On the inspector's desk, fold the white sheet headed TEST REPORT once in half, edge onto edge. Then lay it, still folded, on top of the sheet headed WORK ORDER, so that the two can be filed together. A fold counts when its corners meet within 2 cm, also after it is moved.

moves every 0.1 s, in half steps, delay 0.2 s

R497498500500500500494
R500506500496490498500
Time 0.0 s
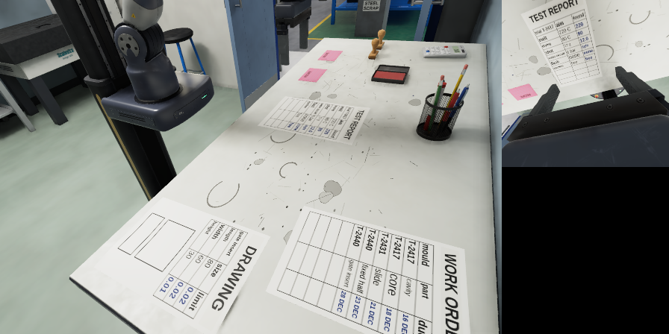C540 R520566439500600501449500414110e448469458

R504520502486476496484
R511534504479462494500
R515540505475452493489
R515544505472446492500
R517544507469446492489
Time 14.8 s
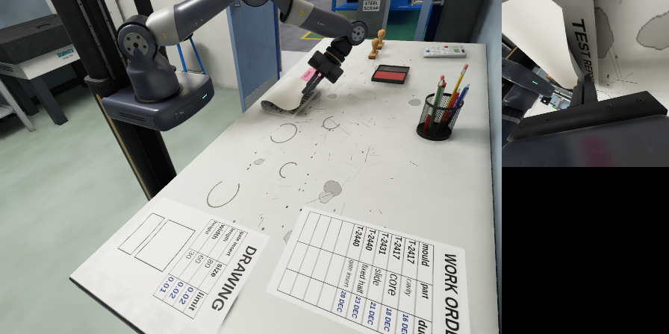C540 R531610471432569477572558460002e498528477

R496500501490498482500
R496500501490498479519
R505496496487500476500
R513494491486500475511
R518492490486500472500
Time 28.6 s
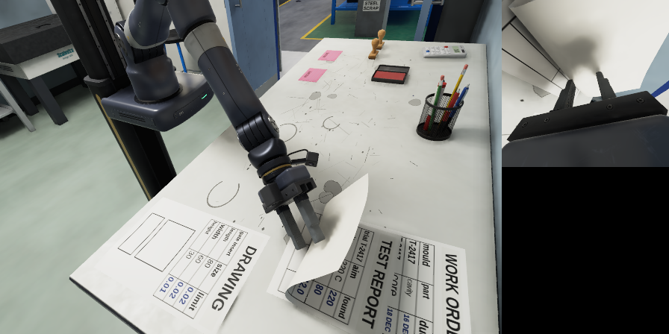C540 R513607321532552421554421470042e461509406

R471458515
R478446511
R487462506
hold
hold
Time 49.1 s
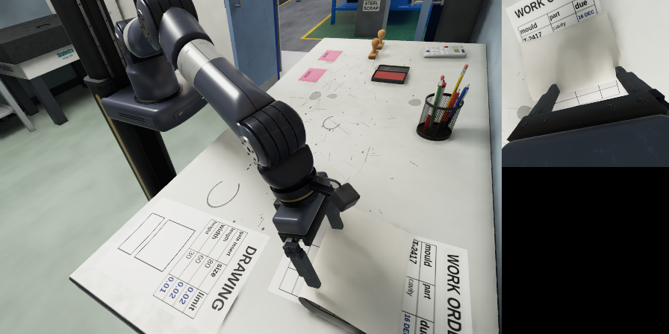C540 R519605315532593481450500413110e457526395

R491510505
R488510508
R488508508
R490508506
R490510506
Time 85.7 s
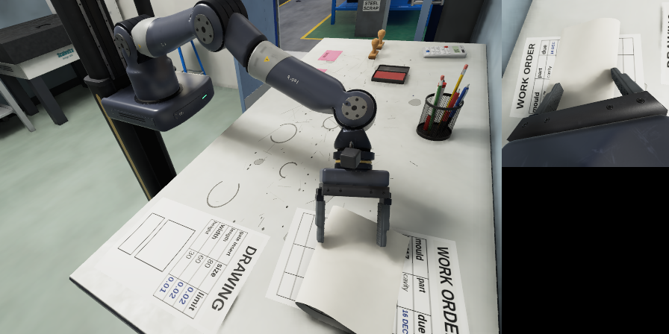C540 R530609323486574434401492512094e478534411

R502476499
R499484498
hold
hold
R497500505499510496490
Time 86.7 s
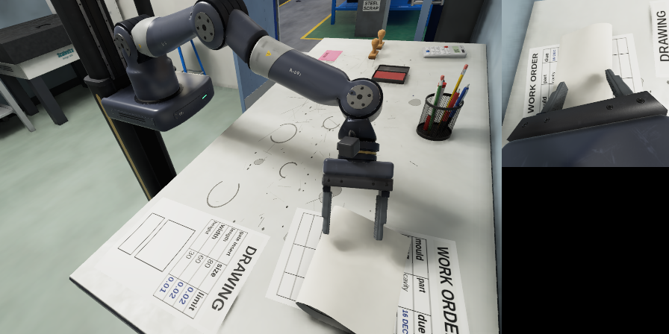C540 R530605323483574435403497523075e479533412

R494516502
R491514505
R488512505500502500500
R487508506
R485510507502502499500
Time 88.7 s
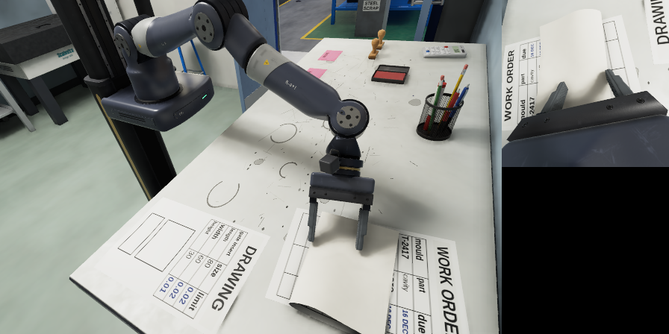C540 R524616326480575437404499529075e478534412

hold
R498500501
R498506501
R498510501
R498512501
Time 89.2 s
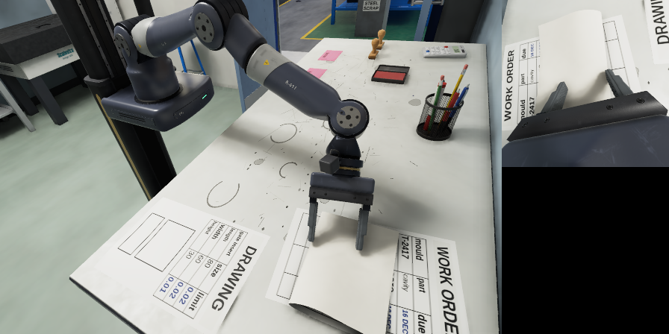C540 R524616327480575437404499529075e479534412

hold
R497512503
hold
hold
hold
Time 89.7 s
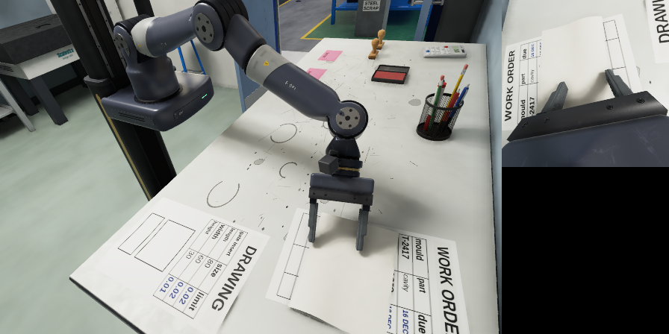C540 R525616326480574436404500529075e479534412

hold
R497512503501500502500
R497512503502500499500
hold
R497512503502500499500
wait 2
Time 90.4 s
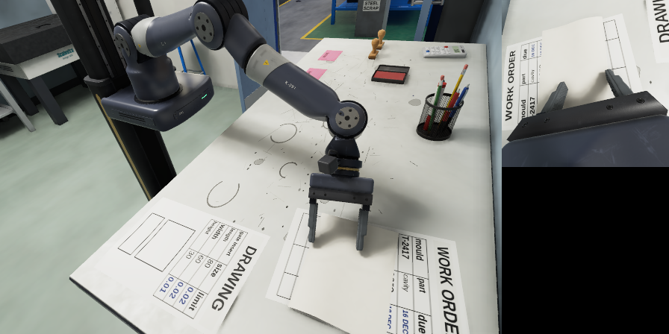C540 R525616326481574435404501529075e479534412

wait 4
R497512503503500500494
hold
hold
hold
R496512501503500500495
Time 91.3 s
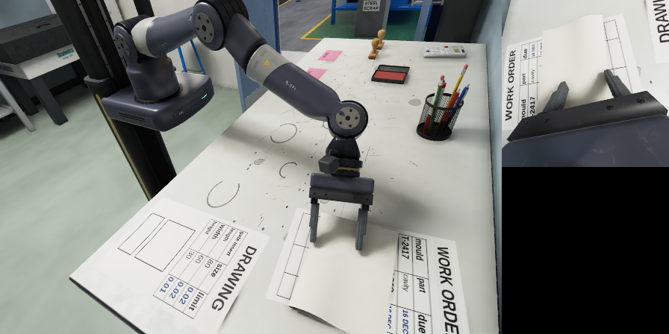C540 R525616326481574435404500529071e479534412

hold
hold
hold
R496512501502500499495
hold
hold
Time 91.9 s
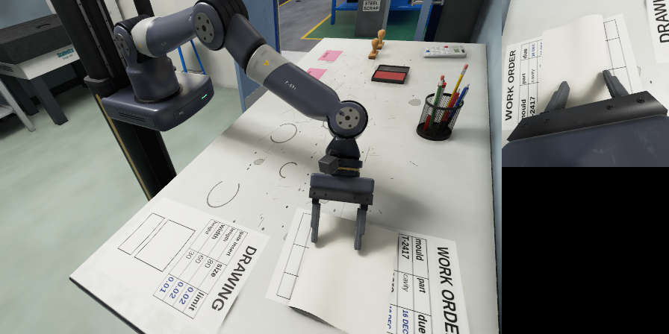C540 R525616326481574435404500529067e479534412

hold
R497510503503500500495
hold
R496512501
hold
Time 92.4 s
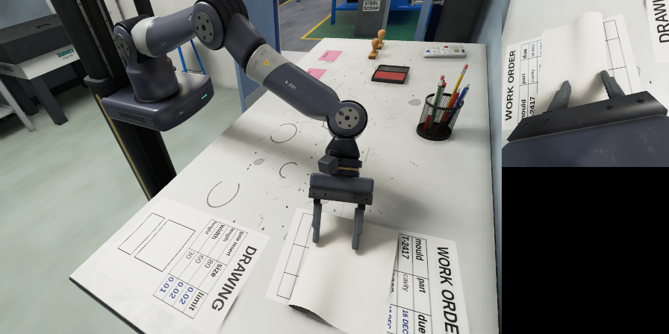C540 R525616327481574435404500529059e479534412

hold
hold
R496512501502500499507
hold
R496512501503500500514
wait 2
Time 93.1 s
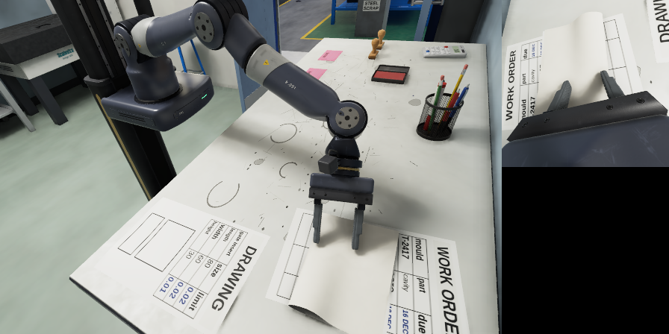C540 R525616326481574435404501529059e479534412

hold
hold
R494512502
R494514502502500499508
R494512502
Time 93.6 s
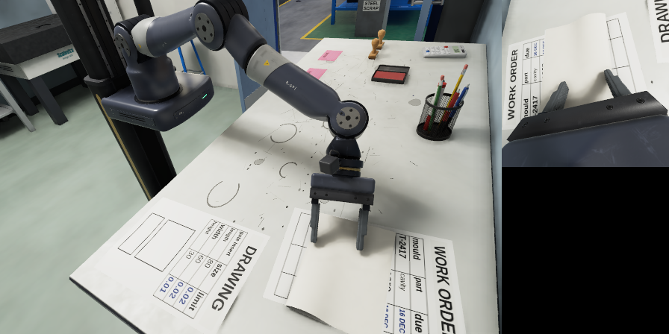C540 R525616326481574435404501529071e479534412

hold
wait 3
R493514501502502499495
R491514502502500499500
R491512505503498500490
R493512504503496500495
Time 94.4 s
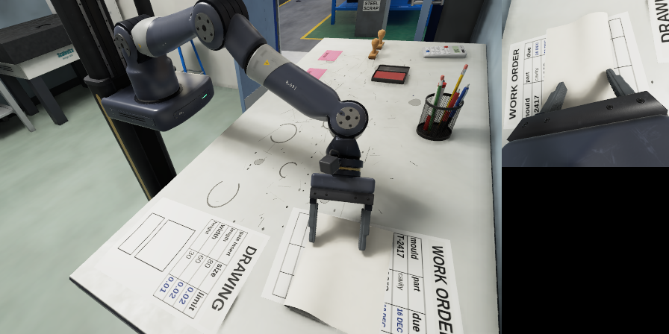C540 R525616326481574435404501529077e479534412

R493512504502496499497
R491512505502496499500
R491512505503496500495
R491512505503496500500
R491512505502496499496
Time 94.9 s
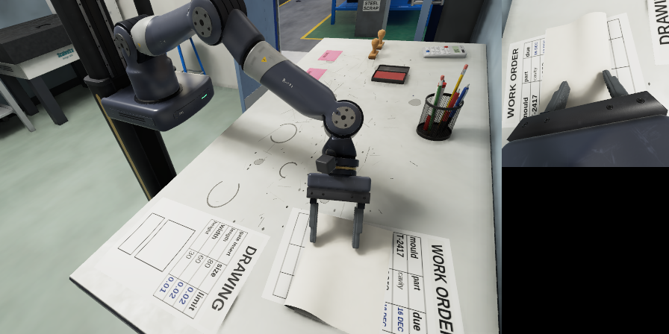C540 R524616327483574435403501526066e478531412

R491512505502496499500
R491512505503496500497
R491512505504496499500
R491512505504496499500
R493512504503498500500
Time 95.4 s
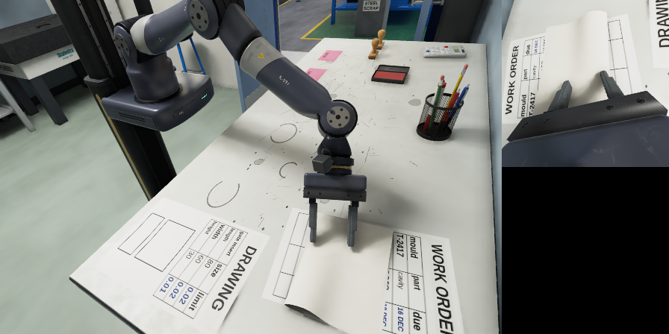C540 R523616328486573434402501522057e477528412

hold
hold
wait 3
R494512502503502500505
R496512501503504500500
R497512500503506500505
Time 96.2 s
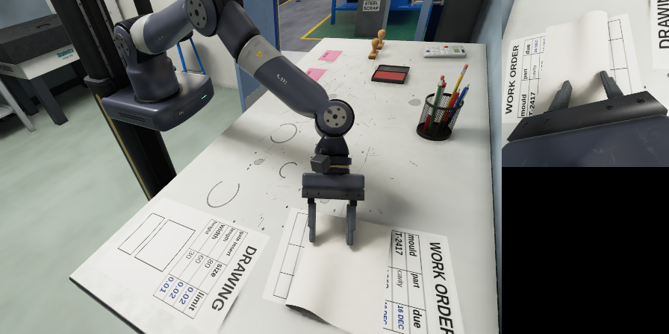C540 R523616328487574434402501520058e477527412

R499512498502506499500
R499512498502506499506
R502512499
R499512498503504500500
hold
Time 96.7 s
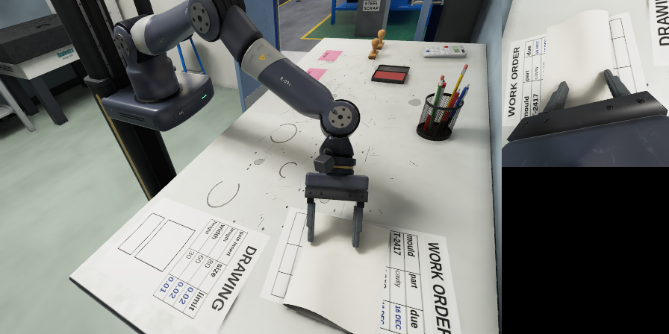C540 R524616327485574434403501524070e478529412

hold
R497512500501500502500
R497512500503500503500
hold
R497512500503502503505
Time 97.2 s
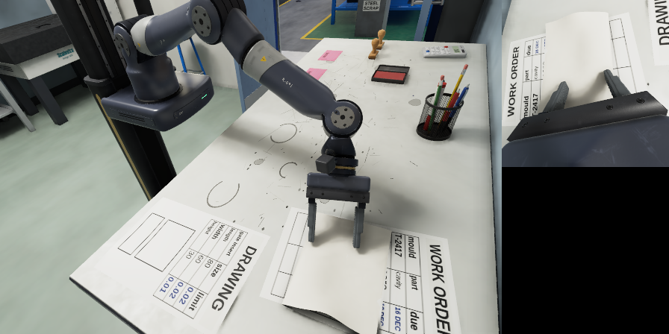C540 R524616327483574435403500525070e478531412

R499512498
R500512500501504502510
R500512500
R500512500503502503500
R499512498503502503500
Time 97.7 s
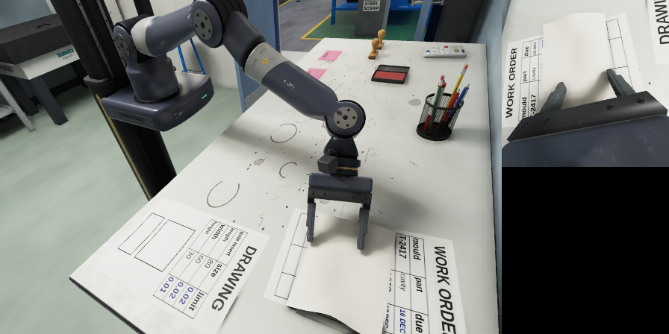C540 R525616327482574435404500527080e478532412

R497512500
hold
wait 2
R496512501503500500500
R496512501502500499500
hold
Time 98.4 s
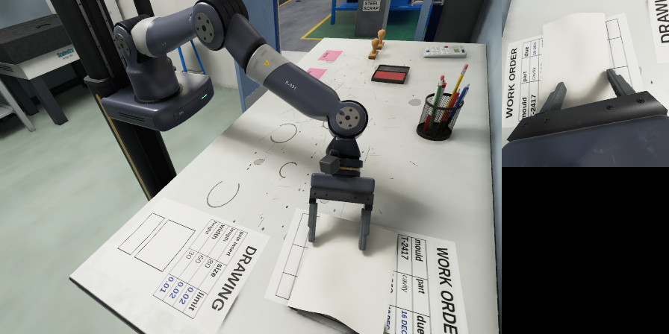C540 R525616326481574435404500528080e479534412

R494512502503500500494
R493512504502498499500
R493512504502496499493
R493512504
R495512504502496499496
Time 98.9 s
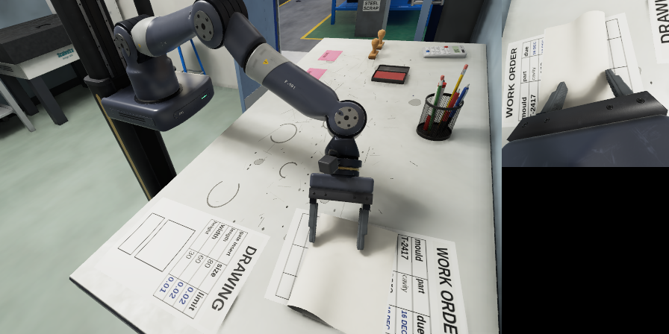C540 R525616327482574435404501527075e478533412

R493512504
R493512504502496499495
R493512504503496500500
R494512505504496499494
R491512505503494497500
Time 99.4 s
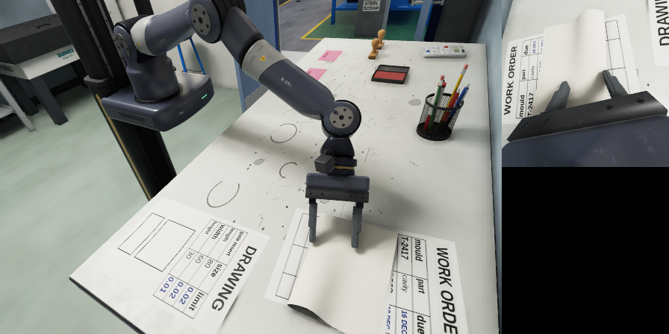C540 R524616327484573434403501524065e478530412

R490512506503494500495
R491512505503496500500
R491512505503496500500
hold
R498498501500500500500
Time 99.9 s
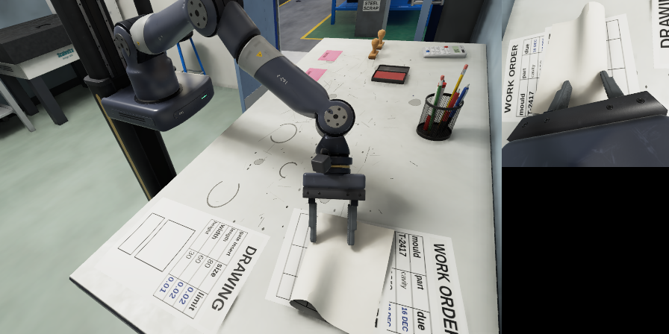C540 R523616328488574434402501519057e477527412

hold
R499500498
hold
hold
hold
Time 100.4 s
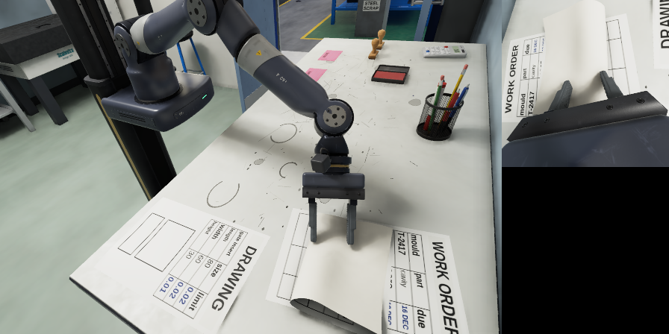C540 R523616328489574433402501518056e477526412

hold
hold
R497498500500500500504
R500496500500502500500
R503490497500504500504
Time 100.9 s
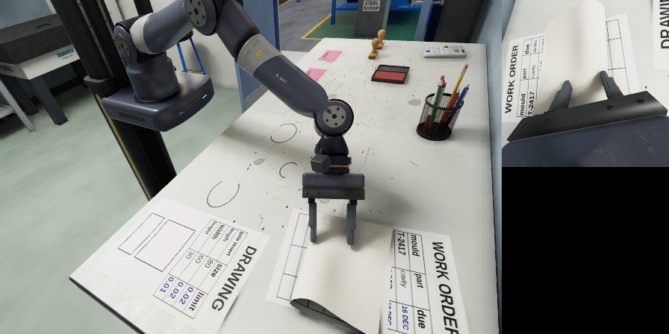C540 R523616328489574433402501518056e477526412

R506486498500504500500
R507484496500504500504
R507482496500504500500
R509480495500504500500
R510480494500504500500
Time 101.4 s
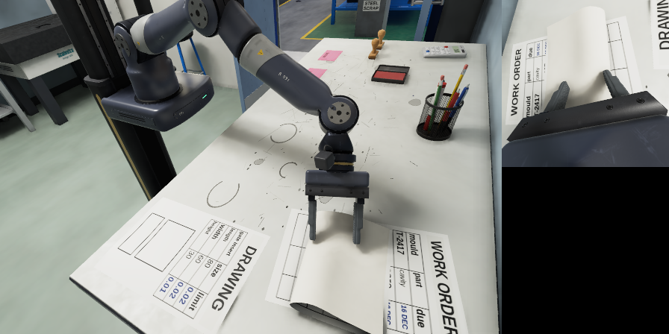C540 R525614327486574434402501521068e477527412

R510482494500504500500
R510480494
R509478495499500498503
R506476495
R503472497
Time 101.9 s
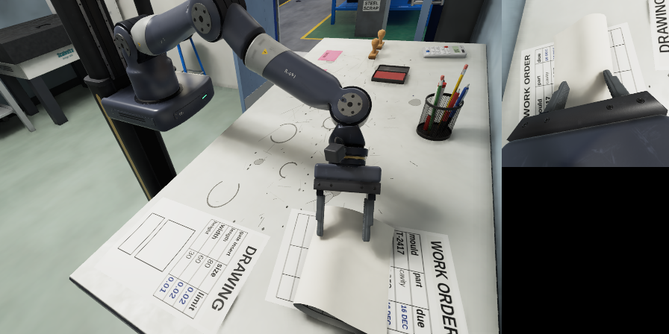C540 R527609326484574435403501525068e478530412

R500472500
R500476500
R498486501
hold
hold
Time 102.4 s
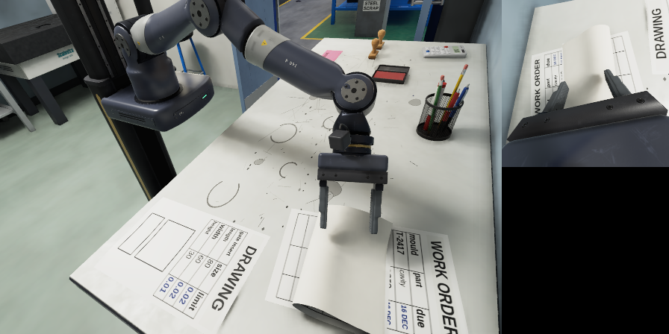C540 R529602325485574434403502524071e478527413

hold
hold
hold
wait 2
R502478514500500500510
R505460533500500500523
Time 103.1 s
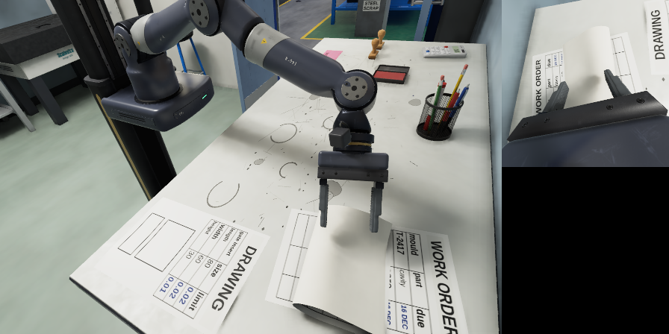C540 R529602325485574434403502524071e477527413

R510456555
R516464573500500500522
R522470587
R522474587500500500509
R518480569
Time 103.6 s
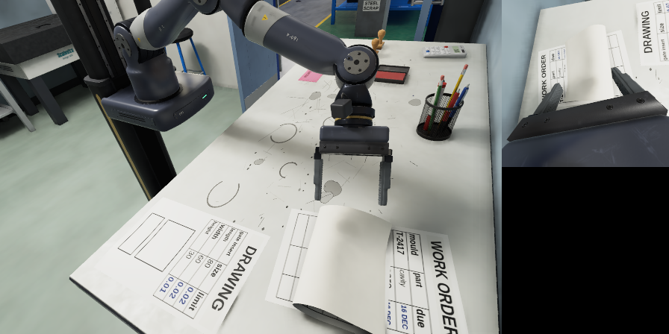C540 R531594336485574434403502524100e478516419

R511484552
R505492527
hold
hold
hold
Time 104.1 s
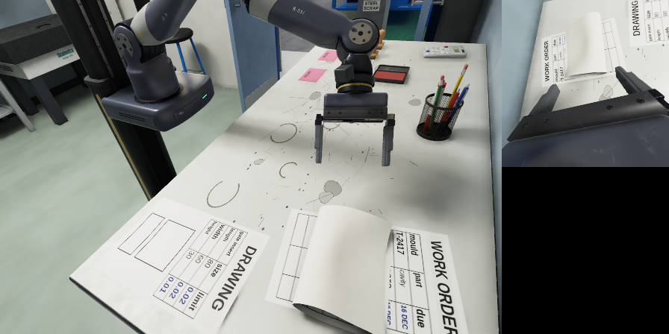C540 R536589352485574434403502524109e480508428

R497498500
hold
hold
hold
hold
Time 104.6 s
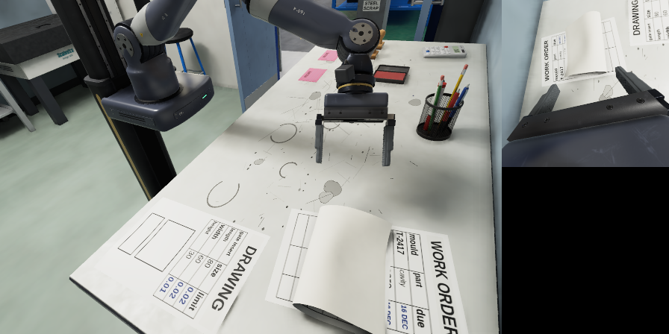C540 R536589352485574434403501524109e480508428

hold
hold
hold
hold
hold
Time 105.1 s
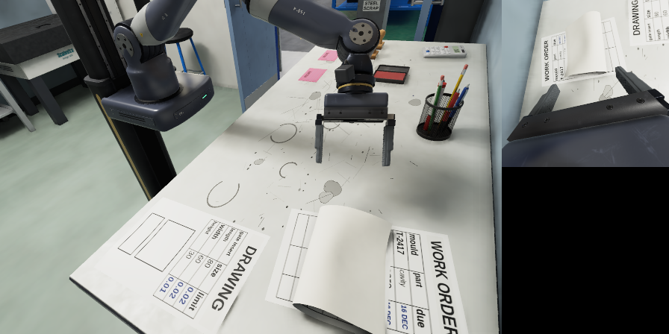C540 R536589352485574434403501524109e480508428

done
